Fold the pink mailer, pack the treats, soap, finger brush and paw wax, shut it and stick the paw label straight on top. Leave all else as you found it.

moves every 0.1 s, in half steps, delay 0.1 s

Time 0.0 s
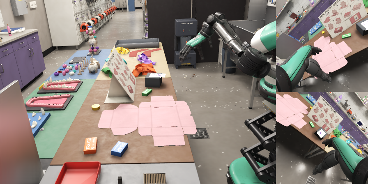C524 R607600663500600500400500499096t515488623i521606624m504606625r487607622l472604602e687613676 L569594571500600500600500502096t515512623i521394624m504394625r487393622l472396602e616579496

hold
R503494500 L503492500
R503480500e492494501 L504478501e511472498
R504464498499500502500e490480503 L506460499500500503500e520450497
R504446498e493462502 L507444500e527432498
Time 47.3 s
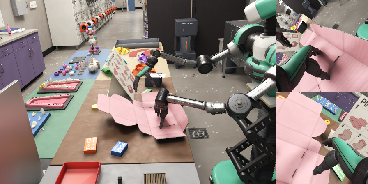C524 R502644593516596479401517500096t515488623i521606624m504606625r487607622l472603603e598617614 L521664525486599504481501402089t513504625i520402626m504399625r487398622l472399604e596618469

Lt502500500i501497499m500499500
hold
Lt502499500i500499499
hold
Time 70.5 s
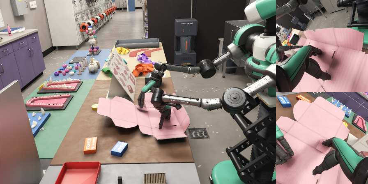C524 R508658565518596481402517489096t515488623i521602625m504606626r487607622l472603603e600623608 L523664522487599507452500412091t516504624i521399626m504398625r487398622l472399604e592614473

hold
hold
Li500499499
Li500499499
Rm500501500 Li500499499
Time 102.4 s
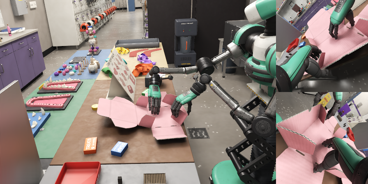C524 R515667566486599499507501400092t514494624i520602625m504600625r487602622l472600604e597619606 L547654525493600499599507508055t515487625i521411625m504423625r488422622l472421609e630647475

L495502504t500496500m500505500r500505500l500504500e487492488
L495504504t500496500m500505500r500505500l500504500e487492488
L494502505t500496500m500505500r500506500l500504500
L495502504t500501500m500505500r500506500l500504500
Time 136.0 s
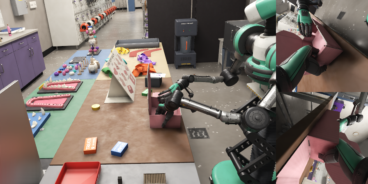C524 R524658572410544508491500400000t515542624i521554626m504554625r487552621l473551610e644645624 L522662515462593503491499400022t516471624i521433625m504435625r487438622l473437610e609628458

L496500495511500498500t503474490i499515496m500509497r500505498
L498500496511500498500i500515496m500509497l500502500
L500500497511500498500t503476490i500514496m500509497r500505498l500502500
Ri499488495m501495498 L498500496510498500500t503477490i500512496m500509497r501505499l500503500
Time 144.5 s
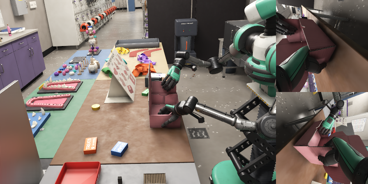C524 R533639573444583506492502400000t515536624i521549624m504550623r487550622l471551610e622628637 L521662514431572501493494400003t518462623i521444624m504444624r488445620l473444608e623635451

R503506545474500505500t500501500i500501500m500500501r500500501l500501500
R504510561468502506500t500499500m500501500r500501500
R502510560468502506500t500498500i500502500m500502500r500502500l500502500
R502514557470502507500t500498500i500502500m500503500r500503500l500503500
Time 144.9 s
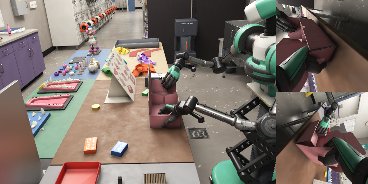C524 R534640579442581495493488401001t514534624i521550625m504551624r487550622l472552610e630629642 L521662514431572501493494400003t518462623i521444624m504444624r488445620l473444608e623635451

R502518554470502507500t500498500i500503500m500504500r500503500l500503500
R503522552470502507500t500492500i501513501m500511501r500511500l500511500
R504518551471502505500t501487500i500519501m500515501r500515500l500520500
R506488545481502505500t501483500i500521500m500519501r501518500l500520500
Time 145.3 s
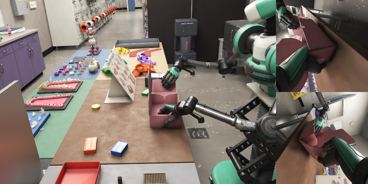C524 R535643589438575478493467406009t514531624i521554625m504556624r487555622l472556610e642632644 L521662514431572501493495400003t518462623i521443624m504444624r488445620l473444608e623635451

R509456542490502503500t500482500i499521500m500520501r501518500l500521500
R506446545489500502500t500486500i500516500m500517501r500519500l501513499
R504460551480500500500t500493500r500513500l501508499
R498480552474500501500t500498500i500504500l501505499
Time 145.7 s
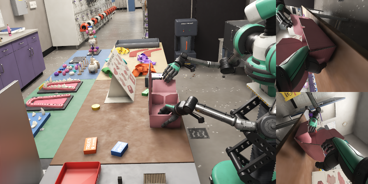C524 R537636599436570469493455411057t515509624i521582625m504581625r487581622l472583610e646632645 L521662514431572501492495400003t518462623i521443624m504444624r488445620l473444608e623635451

R497494548473500502500
R495506539472500501500
R496516532472500501500
R495528524472500501500
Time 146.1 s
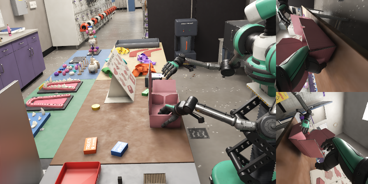C524 R537635608435562456494438422060t515509624i521584625m504584626r488585622l473586609e647635642 L521662514431572501492495400003t518462623i521444624m504444624r488445620l473444608e623635451

R495538516473500502500
R496546509473500502500
R496552505473500502500
R496554502472500501500
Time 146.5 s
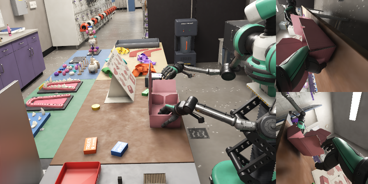C524 R536642610434551445495424435060t515509624i521584625m504584626r488585622l473587609e646640635 L521662514431572501492495400003t518462623i521444624m504444624r488445620l473444608e623635451

R499552502474500501500
R499534502484500501500
hold
R498500499
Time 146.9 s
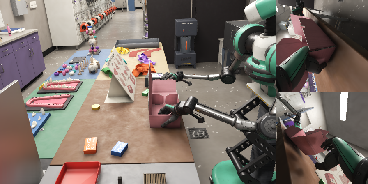C524 R536650610434542438496415447060t515509624i521584625m504584626r488585622l473587609e644643628 L521662514431572501492495400003t518462623i521444624m504444624r488445620l473444608e623635451

hold
hold
R498504476498500499500 L500508503497500500500
R496510452497500498500 L500510503492500501500
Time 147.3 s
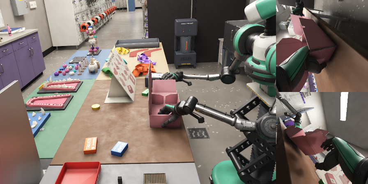C524 R536650610434542438496415447060t515509624i521584625m504584626r488585622l473587609e644643628 L521662514431572501492495400003t518462623i521444624m504444624r488445620l473444608e623635451

R494514438496498499500e505512476 L500510503490500500500t502469484i498514494r500502500
R494514438 L500510503492500501500
R496514439497500498500
R494512438
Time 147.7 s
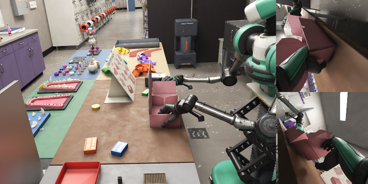C524 R535653598434541437496414449060t515509624i521584625m504584626r488585622l473587609e644645624 L521662515430571496493488401003t517462623i519443624m503444624r488445620l473444608e622635452

R492504438502498497500 L500508500500502500500t502470484i501514495r500503499
R489494439508496499500
R485484441511498498500
R485484441517498498500
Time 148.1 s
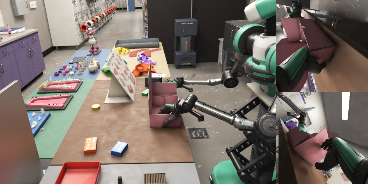C524 R533654586436544437495416446060t515509624i521584625m504584626r488585622l473587609e644647619 L521662515430572497492488401003t517462623i520443624m503444624r487445620l473444608e622634452

R482484444525498497500e488492516
R483486449532500497500i501502501e485486529
R485492456536500495500
R487496460538500496500i501502500
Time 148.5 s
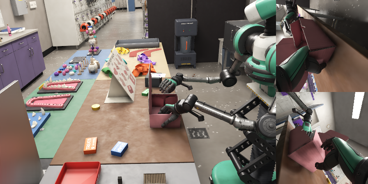C524 R530651576437556446494427432060t515509624i520584626m504584626r488585622l473587609e642646622 L521662515430572496492487401003t517462623i520444624m503444624r487446620l473444608e622635452

R489500469537500498500
R490504477537500498500i501500500
R489508484538502499500i501499500
R490510487536502499500
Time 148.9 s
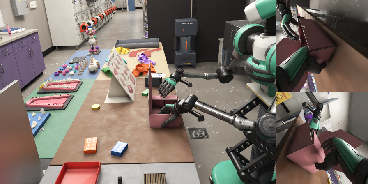C524 R528651571438569462492447416061t515509624i521586625m504584626r488585622l473587609e637642628 L521662515430572496493487401003t517462623i520444624m503444624r487446620l473444608e622634452

R493508492523500500500
Ri500498500
R498502499503500500500
hold
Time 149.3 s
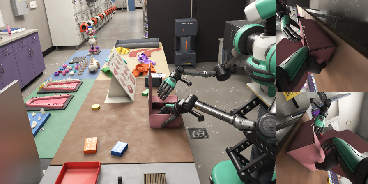C524 R527652570438574472492458409061t515509624i521585625m504584626r488585622l473587609e634639631 L521662515430572496493487401003t517462623i520444624m503444624r487446620l473444608e622634452

hold
Ri500498500
R502502501500496493500t500506500i500499500m500494500r500495500l500494500
R509506502505492481500t500512500m500489500r500489500l500488500
R513510502509488472500t500507500m500488500r500488500l500488500
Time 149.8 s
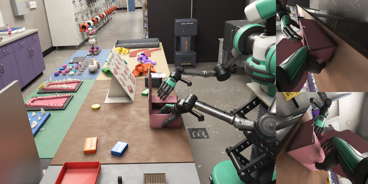C524 R527653570440575472492459409059t515509624i521585625m504583626r488584622l473585609e633639631 L521662515430572496493487401003t517462623i520444624m503444624r487445620l473444608e622634452

R513510500516488469500t502502500i500497500m500501499r500497499l500499500
R510514497523490473500t503504500i500495500m500503499
R506516499530492477500t502505500 Lr501504498
R503522500533496483500t500507499i500495500m500498500r500499500l500499500
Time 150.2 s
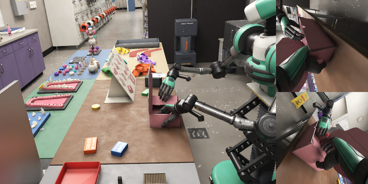C524 R530655571457587476491470405051t515514624i521583625m504578625r488576621l473578609e626634633 L521662515430572497492488401003t517462623i520444624m503444624r487445621l473444608e622634452

R498528503534498491500i500494500m500497500r500497500l500497500
R491534506536500499500t500504499i500494500m500496500r500496500l500496500
R483538509532500504500t501504500i500495500m500497500r500497500l499496500
R481532508525500504500t501504500m500497500r500497500
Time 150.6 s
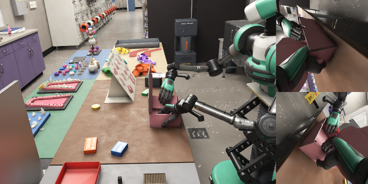C524 R530660572464593496491493401042t515521623i521579625m504576625r488574621l473576609e620630632 L521662515430572497492488401003t517462623i520444624m503444624r488445620l473444608e622634452

R488518506i500496500m500497500l500497500
Rt500503500i500496500m500497500r500497500
Rt500504500i500495500m500497500l500497500
Rt500505499i500494499m500496499r500497500
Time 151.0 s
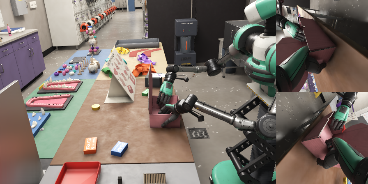C524 R528664574463593507491504400035t516524624i521576625m504573625r488571621l473573609e618629631 L521662515430572497492488401003t517462623i520444624m503444624r488445620l473444608e622634452

R500500500t500506499i500494499m500496499l500497500 L500500500500500500500
Rt500507499i500493499m500495500r500497500l500497500
Rt501507499i500494499m500496500
Rt501508498i500494499m500496500r500498500l500498500
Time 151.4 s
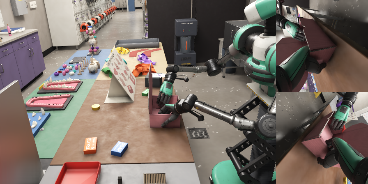C524 R528664574463593507491504400028t515528623i521573625m504570624r488568621l473570609e618629631 L521662515431572497492487401003t517462623i520444624m503444624r488445620l473444608e621634452

Rt501511497i500492499m500495499r500498500l500498500
Rt501509498i500493499r500498500l500498500
R500500500t500504499i500496499m500497499 L500504500
Rt500502500i500498500 L500508500
